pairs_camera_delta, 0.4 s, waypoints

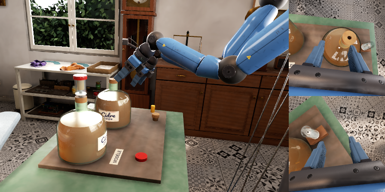R -43 -75 1220, -50 70 51, 53 -22 82, 56. L -106 -87 964, -69 62 38, 24 -29 92, 56. Base. Camera 483, 5 -95 -31

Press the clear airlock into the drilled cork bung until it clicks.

R: position x=-84 y=+16 z=-35 rotation rx=+5.0 ry=-14.6 rz=+2.8 | L: position x=+35 y=+71 z=-60 rotation rx=+0.0 ry=-5.1 rz=-2.4 grip=+13 | base forward=+0 left=+0 turn_left=+0.0
